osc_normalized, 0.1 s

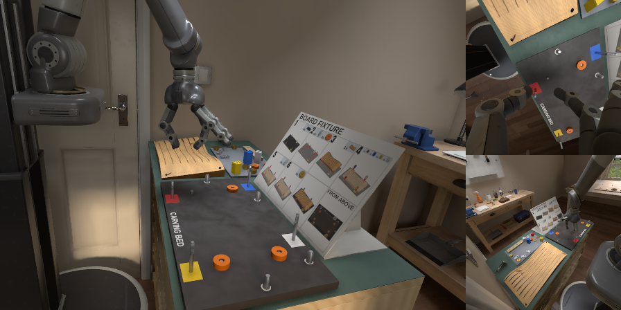R 404 -182 173, 6 -4 -100, 90 -43 8, 41, tips 0 -34 176, 30 125 157, 0 31 178, -30 125 157. Base. Camera 256 -969 407, 34 89 -32, 94 -32 9

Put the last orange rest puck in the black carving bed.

[0.071, 0.145, 0.003, -0.011, 0.019, -0.001, 0.46, 0.000, 0.000, 0.000, 0.000, 0.000, 0.000, 0.000, 0.000, 0.000, 0.000, 0.000, 0.000, 0.000, 0.000, 0.000]
